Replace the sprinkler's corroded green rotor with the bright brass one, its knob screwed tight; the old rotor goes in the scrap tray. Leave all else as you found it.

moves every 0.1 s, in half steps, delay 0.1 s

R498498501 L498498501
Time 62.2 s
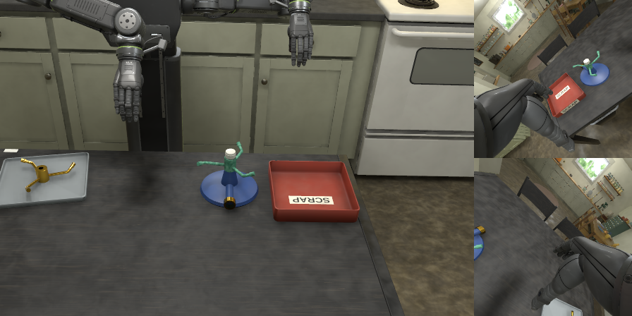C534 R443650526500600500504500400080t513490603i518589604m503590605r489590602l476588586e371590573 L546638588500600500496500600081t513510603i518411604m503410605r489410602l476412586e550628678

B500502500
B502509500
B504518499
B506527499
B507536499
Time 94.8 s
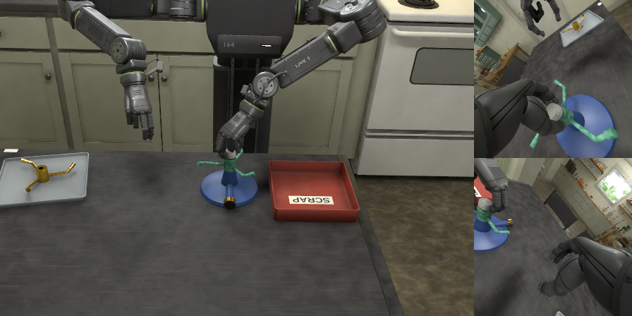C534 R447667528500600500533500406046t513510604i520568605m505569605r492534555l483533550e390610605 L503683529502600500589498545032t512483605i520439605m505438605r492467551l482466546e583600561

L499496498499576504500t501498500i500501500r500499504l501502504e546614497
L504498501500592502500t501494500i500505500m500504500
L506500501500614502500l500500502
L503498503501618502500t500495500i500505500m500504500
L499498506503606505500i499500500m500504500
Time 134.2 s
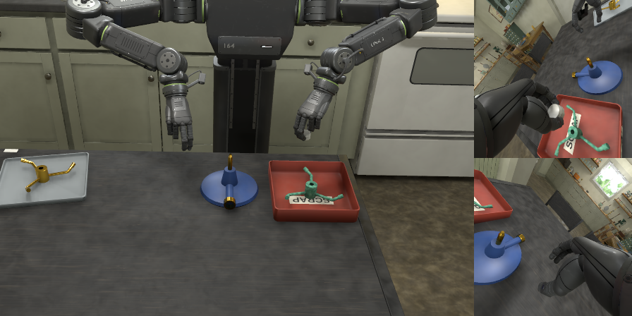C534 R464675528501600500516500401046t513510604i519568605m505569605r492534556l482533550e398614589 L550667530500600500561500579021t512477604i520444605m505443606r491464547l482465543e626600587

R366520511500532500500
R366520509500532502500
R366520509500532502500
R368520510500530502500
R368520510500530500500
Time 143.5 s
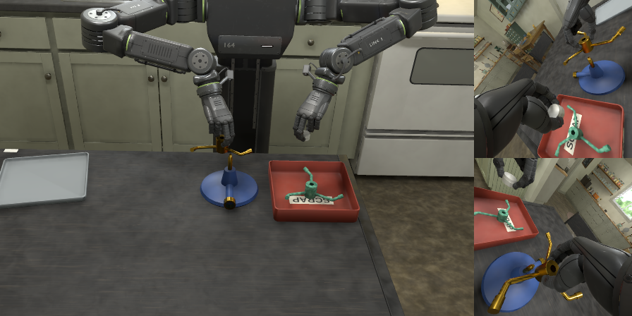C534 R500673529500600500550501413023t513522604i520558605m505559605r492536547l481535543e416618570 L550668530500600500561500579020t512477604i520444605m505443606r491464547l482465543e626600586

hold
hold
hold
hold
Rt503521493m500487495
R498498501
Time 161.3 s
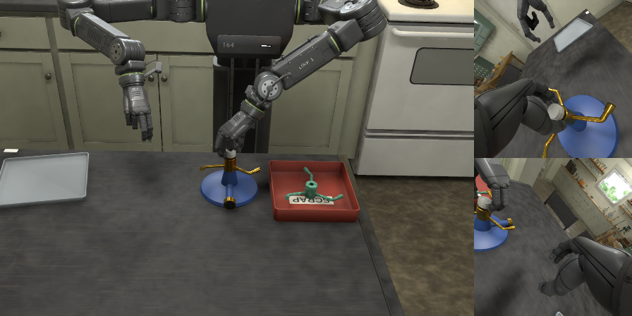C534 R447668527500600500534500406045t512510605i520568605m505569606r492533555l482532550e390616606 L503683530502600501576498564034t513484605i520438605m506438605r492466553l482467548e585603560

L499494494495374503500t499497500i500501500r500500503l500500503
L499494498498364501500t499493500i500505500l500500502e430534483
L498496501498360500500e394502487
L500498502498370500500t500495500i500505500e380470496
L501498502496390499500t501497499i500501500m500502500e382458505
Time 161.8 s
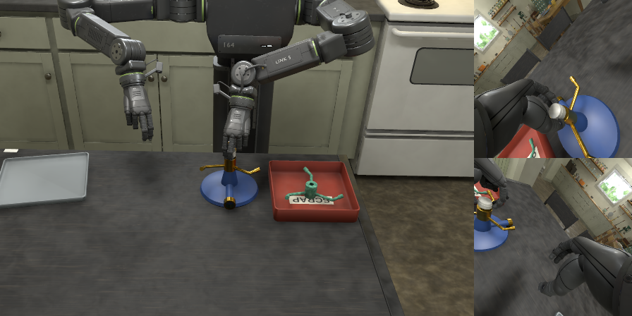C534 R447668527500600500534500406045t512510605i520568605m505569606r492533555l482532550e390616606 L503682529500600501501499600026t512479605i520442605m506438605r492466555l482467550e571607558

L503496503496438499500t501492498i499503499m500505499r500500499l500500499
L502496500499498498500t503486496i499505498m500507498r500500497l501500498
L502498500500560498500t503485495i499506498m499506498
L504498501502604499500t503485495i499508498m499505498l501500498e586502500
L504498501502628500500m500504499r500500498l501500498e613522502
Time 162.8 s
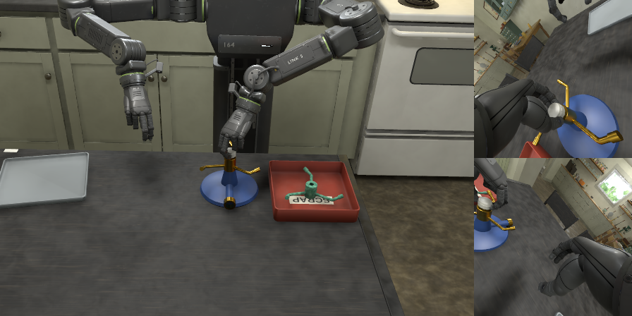C534 R447668527500600500534500406045t512510605i520568605m505569606r492533555l482532550e390616606 L503682529502600501572498569020t512476604i520443605m505443604r492467550l482467545e584602560

L498496500499588504500t502487496m500505499r500499498l500499498e517534498
L498496500499580504500e536598494
L500498500501586504500
L502498500501606502500
L501498502501618502500
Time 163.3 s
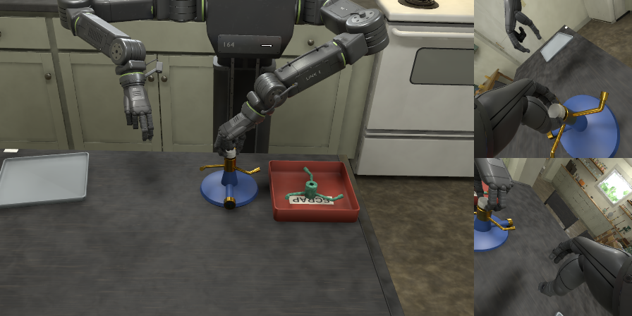C534 R447667527500600500534500406045t512510605i520568605m505569606r492533555l482532550e390616606 L503682528502600499600498502020t512476604i520443605m505444604r492466548l482466543e588616560

L501498504501612502500t500485496m500502499r500499499l500499500
L501496506503578503500t500491498i500504499e445534491
L501496504501518502500t500499500i500501500m500501500r500500501l500501500
L501496504502458500500t500501500i500499500m500499500r500501501l500501500e528478505
L501498504500408500500t500501500i500498500m500498500
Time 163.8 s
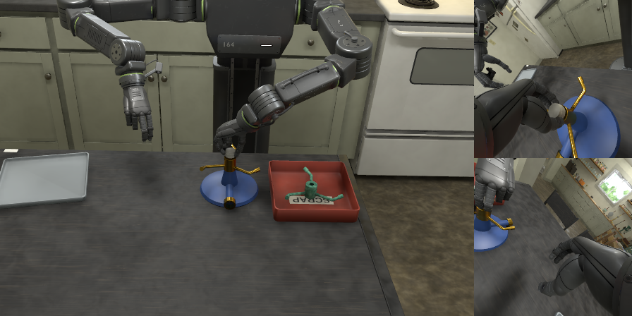C534 R447668527500600500534500406045t512510605i520568605m505569606r492533555l482532550e390616606 L503682528500600500591500458022t512478605i520443605m505443604r492465548l482466543e583623559

L501498504500386500500t501501500i500497500m500498500e543414510
L501498504500392502500t501502500i500497500m500497500
L501496502499408504500t501503500i500497500m500497500e480372508
L501496502501420502500t500504500r500500502l500500501e459390507
L503498507502418500500l500500503e477448503
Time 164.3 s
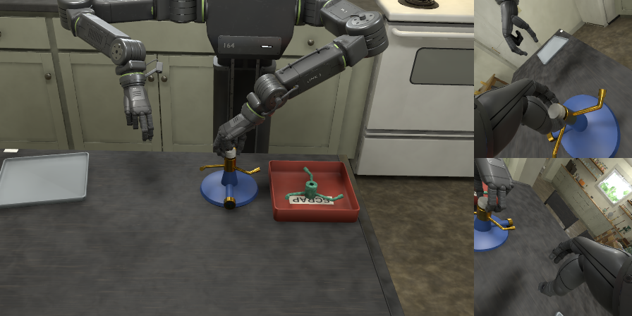C534 R447668527500600500534500406045t512510605i520568605m505569606r492533555l482532550e390616606 L503682528501600499596499529029t512481605i520439605m505439604r492466548l482466543e585602561

L503500507502410500500t500502500m500499501r500500504e505520497
L501498502497398503500l501501505
L501494496495384503500e484552488
L499494496495370503500t500497500i500502500m500502500r500500504l501501503e446534485
L497496497498362501500t500494500i500505500m500505500
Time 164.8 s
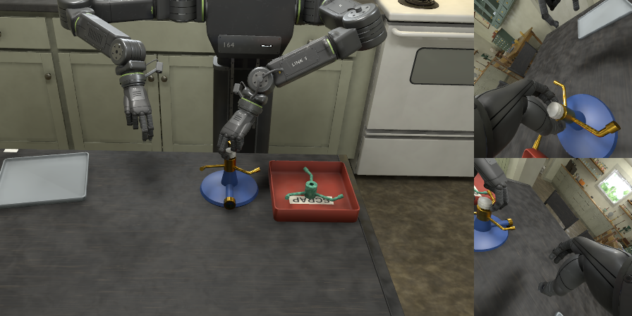C534 R447668527500600500534500406045t512510605i520568605m505569606r492533555l482532550e390616606 L503683529501600501553498585033t512483605i520438605m505438605r492466553l482467549e582607559

L498498501498360500500m500505500l500500501e387494490
L500498502498376500500t500495500i500505500m500505500e377464500
L503496503497400497500t501497499i500501500m500501499e394462506
L503496503499456498500t502491498i499503499m500503498r499500498l500499499e440464508
L503498503499516498500t503486496i499505499m500505498l500500498
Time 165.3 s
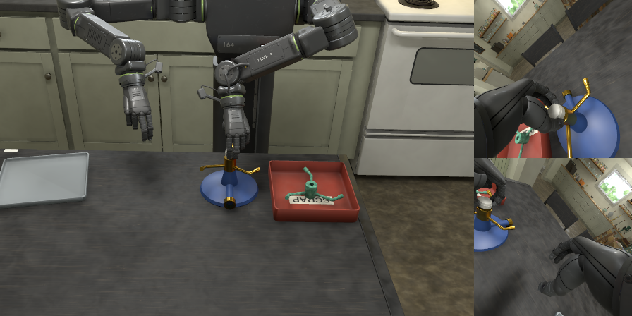C534 R447668527500600500534500406045t512510605i520568605m505569606r492533555l482532550e390616606 L503682529500600500468500595023t511478605i520443605m505443605r492466556l482467550e562603558

L502498500500574500500t503486496i499506498r500500497l501500498
L501498502502612500500t503485496i499507498m500506498l501500498e601520497
L502498500502632500500r500500498l501500498e623538500
L502498500500640500500t501486496r500500498l500500498
L501498502500632502500i499508498r500500498l500500498e571492513
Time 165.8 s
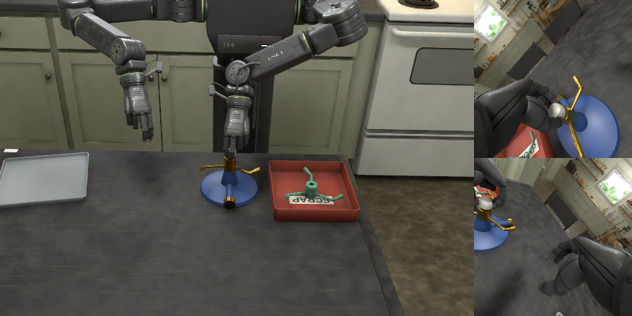C534 R447668527500600500534500406045t512510605i520568605m505569606r492533555l482532550e390616606 L503683529501600501530498595020t513476604i520443605m505445604r492466552l483467547e580605559

L501498504500620502500m500505499r500500498l500500498
L501498504501606502500
L501496502499594504500r500500498l500499498e505490503
L500496500497584503500e528556496
L500496502499580504500e541616493
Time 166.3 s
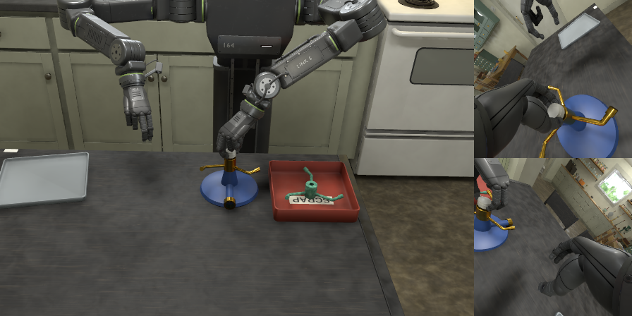C534 R447668527500600500534500406045t512510605i520568605m505569606r492533555l482532550e389616606 L503683529501600501591498542020t511476604i520444605m505444605r492466549l482466544e585602561

L501498502500592500500i499507498r500499499l500499499
L501498502502612500500
L501498504501618502500
L501498504501608504500e438558492
L501496504501562504500t501493498i500503499m500502499
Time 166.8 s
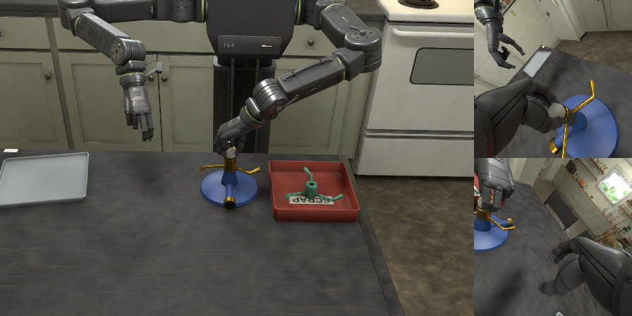C534 R447668527500600500534500406045t512510605i520568605m505569606r492533555l482532550e389616606 L503683528501600500596499471020t513477604i520444605m505445605r492466548l482465543e583624559

L501496504500502502500t501500500i500499500m500499500e498492500
L503498505498440500500t500501500e540466505
L503498503497396497500t500501500i500498500m500498500
L503498503498386500500t501501500i500497500m500498500e539406509
L501498504500396502500t501503500i500496500m500497500
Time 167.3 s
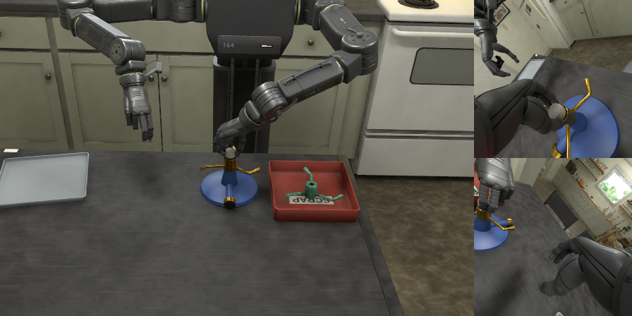C534 R447667527500600500534500406045t512510605i520568605m505569606r492533555l482532550e390616606 L503683528502600500600498491025t512479604i520442605m505442605r492466548l482465543e588616560

L501498504499412504500i500496500m500496500
L503498505500420502500t500503500i500499500m500497500r500500501l500500501e459400507
L503498507502416500500t500502500l500501503e485466503
L503498507501408502500t500502500r500501505e507530496
L502496500500394502500i500499500l500501504
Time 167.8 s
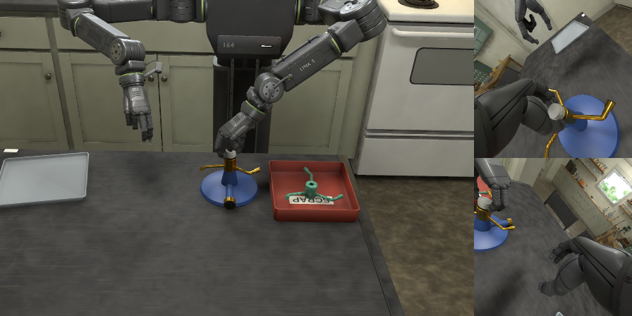C534 R447668527500600500534500406045t512510605i520568605m505569606r492533555l482532550e390616606 L503683530502600501584498554031t513482604i520439605m505438605r492466549l482466545e585602561

L501494496495380503500i500499500r500500503l500501503
L499496498496368501500t500495500i500503500m500504500r500500504l501501504e442540484
L498496500496360501500e407514486
L500498502498364500500t500495500i500504500m500504500e383482493
L501496502498382500500t500496500i500504500m500504500e383464501
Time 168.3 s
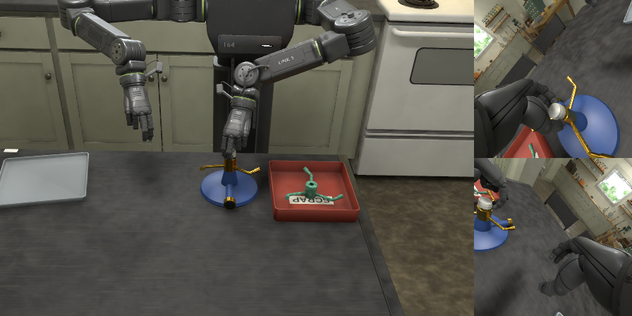C534 R447668527500600500534500406045t512510605i520568605m505569606r492533555l482532550e390616606 L503683529500600501509499600026t513479605i520441605m505442605r492467556l483467550e573608558

L501496502499408498500i500504500e402470506
L503496503499442498500t501496499i500501500m500502499r500500499
Lt502490497i499503499m500503498r500500498l500500498
Lt503485495i499505498m500505497r500500497
Lt503486496m500505498
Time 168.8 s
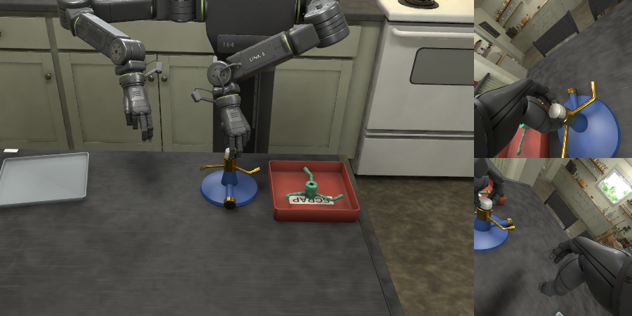C534 R447668527500600500534500406045t512510605i520568605m505569606r492533555l482532550e390616606 L503682529500600500458500591021t512477604i520443605m505444604r492467555l482467549e560604558

L502498500t503486496i499507498m500506498r500500497l501500498
Lm500506499
L502498500500520500500r500500498l501500498e508486502
L502498500500546500500i499506499m500505499r499500498l500500498e522474503
L502498500500582500500
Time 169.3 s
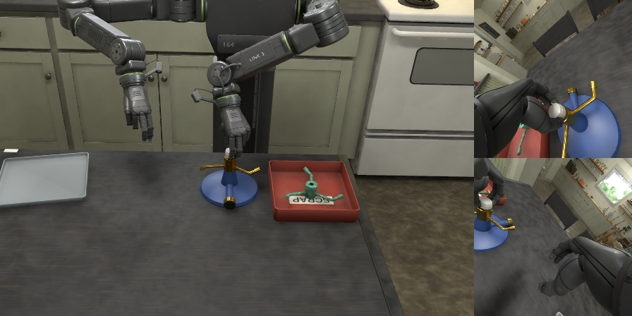C534 R447668527500600500534500406045t512510605i520568605m505569606r492533555l482532550e390616606 L503682529500600500467500594020t513477604i519444605m505445605r492467551l483467546e562602559

L500498502502612500500r500500498l500500498e597510498
L500498502502630500500e626540499
L501498502500638502500
L501500502500632502500e584504512
L501500504500622502500t501485496r499499499l500499499
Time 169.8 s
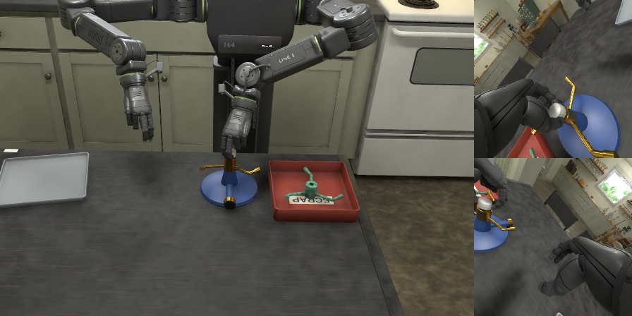C534 R447668527500600500534500406045t512510605i520568605m505569606r492533555l482532550e390616606 L503683529501600501553499585020t513477604i519443605m505445605r492467549l483467544e582605559

L501500506500612502500
L500498502500596502500
L498498501499584504500t502488497i500508498m500507498r500499499l500499499e519534498
L500498502500578502500
L501498502500586502500t502486496i500506498m500505498r500499499
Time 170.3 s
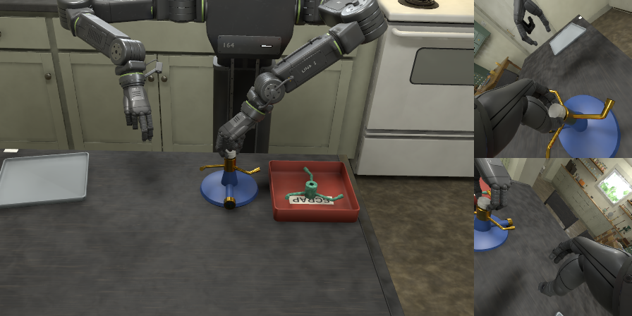C534 R447668527500600500534500406045t512510605i520568605m505569606r492533555l482532550e390616606 L503682528501600500597499524020t512477604i520444605m505446605r492465547l482466543e586605560

L503498503502606500500
L501498504501618502500
L501498506501612502500
L501498506501580504500t501492498i499504499m500503499r500499500
L501498506500520502500t500499500i500501500m500501500r500499500e486508499
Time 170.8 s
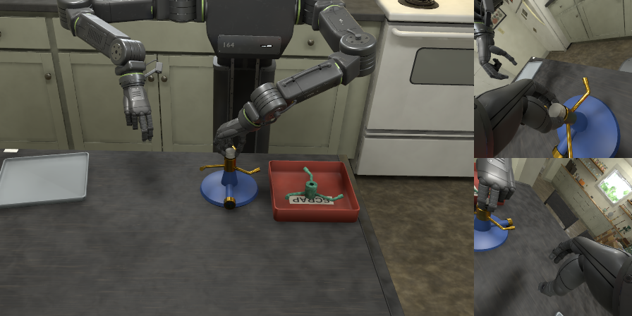C534 R447668527500600500534500406045t512510605i520568605m505569606r492533555l482532550e389616606 L503683528500600500590500457020t513477604i520443605m505445605r492465547l482466543e581625559

L503498505498458500500t500501500i500499500m500499500r500501500
L503498505499406498500t500501500i500498500m500498500r500501500e550446506
L503498503499386498500t501501500i500497500m500498500
L501498504498392501500t501502500i500497500m500498500e515386508
L501496504497406503500t501503500i500496500m500496500
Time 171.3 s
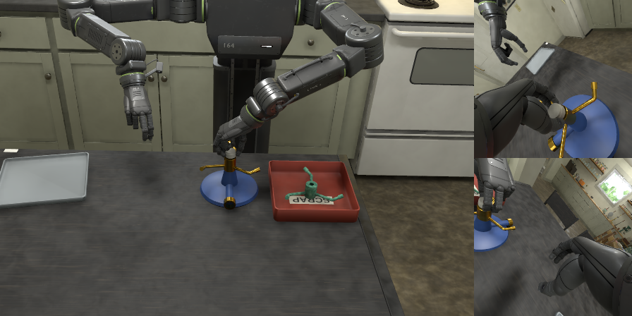C534 R447668527500600500534500406045t512510605i520568605m505569606r492533555l482532550e390616606 L503683528502600500599498511026t512479605i520440605m505442605r492465547l482466543e588613560

L503498505499418504500i500498500e459386507
L504500507501420502500t500503500r500501502l500501501e479448503
L503498507501412502500r500501505l500501504e505520497
L501498502500400502500r500501504
L501494496498382501500m501499500
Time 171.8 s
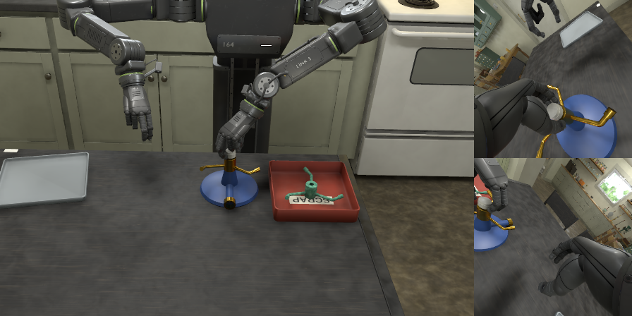C534 R447668527500600500534500406045t512510605i520568605m505569606r492533555l482532550e390616606 L503683530502600501574498568032t513483605i520438605m505438605r492467551l482467546e585604560

L499494496496370501500t500497500i500501500m501502500r500500504l501500504e446538485
L498496500496362501500t500494500i500504500m500505500e415528484
L498496501498362501500m500505500e389492490
L501498504498376500500t500495500i500504500m500505500l500500501e381468499
L501496502498400500500t500501500i500504501e394462506
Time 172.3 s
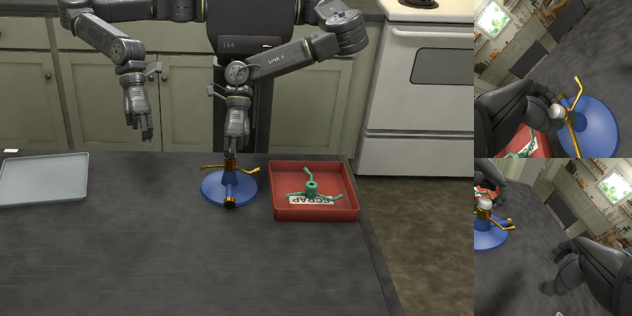C534 R447668527500600500534500406045t512510605i520568605m505569606r492533555l482532550e390616606 L503683529499600501487499599024t512479605i520442605m505442605r492467555l482467550e569606558

L503498503499456498500t501498499i500499500m500501499e438464508
L503498503499516498500t501492498i499502500m500503499r500500499l500500499
L503498503500576498500t502485496i499504498m500506497r500500498l500500498
L503498503500612500500t501489497i499503499m500505498r500500497e601522497
L504498501500632500500t501489497i500504499m500505498l501500498e625538501
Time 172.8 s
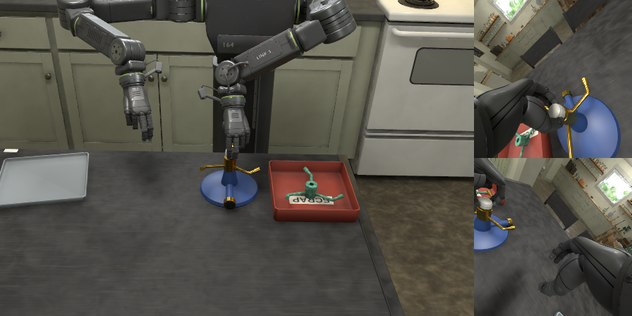C534 R447668527500600500534500406045t512510605i520568605m505569606r492533555l482532550e390616606 L503683529500600500500500600021t513477604i520443605m505443605r492467553l482467548e569602559

L502498500500638500500t500488497i500505499m500506498r500500498l501500498
L501498502500632500500t500487497i499506499m500507498r500500498e571492513
L501498504500620502500r500500498l500500498
L501498504501608502500r500500498
L502498500499594504500r500500498l500500498e505488503
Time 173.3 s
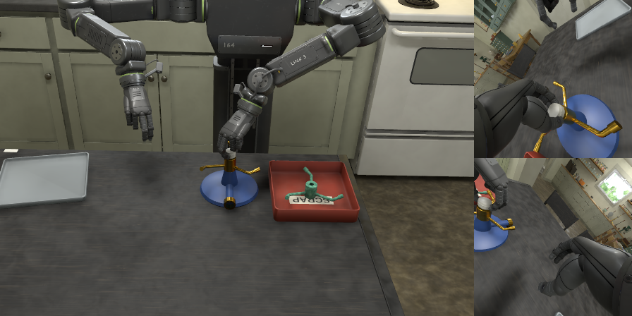C534 R447668527500600500534500406045t512510605i520568605m505569606r492533555l482532550e390616606 L503683529502600501580498560021t511475604i519442605m505442605r492467550l482467545e584601561

L500496498499584504500e526554496
L500498500499578504500e543612494
L502498500500588502500t502487496r500499499l500499499
L502498500500610502500
L501498502501618502500
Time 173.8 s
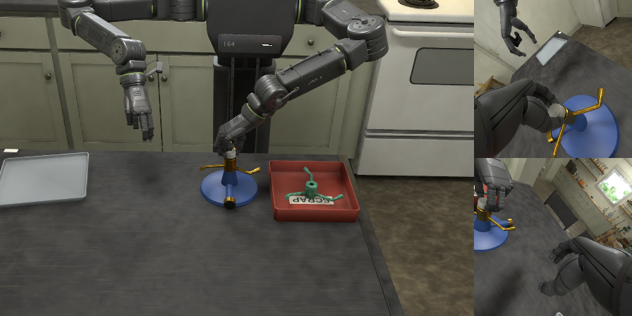C534 R447668527500600500534500406045t512510605i520568605m505569606r492533555l482532550e390615606 L503683528502600500600498499021t514476604i519443605m505444605r492466548l482466544e588617560

L501498504501610502500
Lt499494498i500503499m500503499e452524493
L501498504500508502500t500499500i500499500m500500501
L501498504498446500500t500501500m500499500e536470504
L503498503498400500500i500498500m500498500
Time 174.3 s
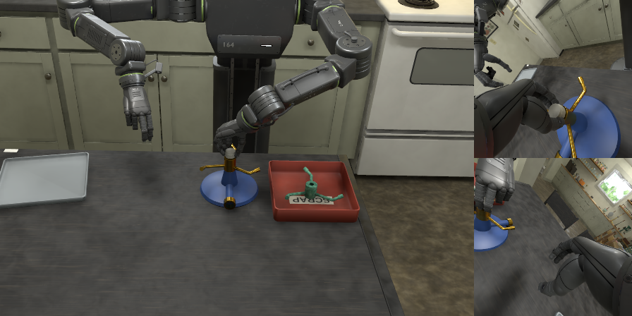C534 R447668527500600500534500406045t512510605i520568605m505569606r492533555l482532550e390616606 L503683529501600500594499465023t513478605i519442605m505443606r492466548l482466544e583623559

L503498503498386500500t501501500i500497500m500497499e537412507
L501496504500396502500t501502500i500497500m500497500e507388506
L499496504499412504500t500505500i500496500m500496500r500500502l500501502
L501498504500422502500i500498500r500500503l501502502e457394506
L503500507502420500500l500501504e481456504
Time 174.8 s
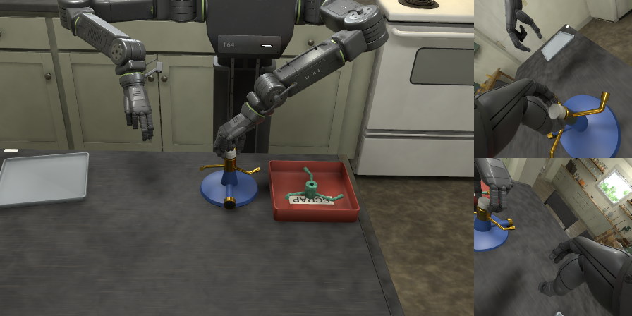C534 R447668527500600500534500406045t512510605i520568605m505569606r492533555l482532550e390616606 L503683529501600499593499536032t513482605i519437605m505438605r492466550l482467545e584601560

L503498507501410502500r499500505e507524497
L502496500499398504500l500500502
L501494494495382503500l500500501
L499494496496370501500t500497500i500502500m500503500r500500502l500500502e444536485
L498496500498362501500t500495500i500505500m500505500e417524485
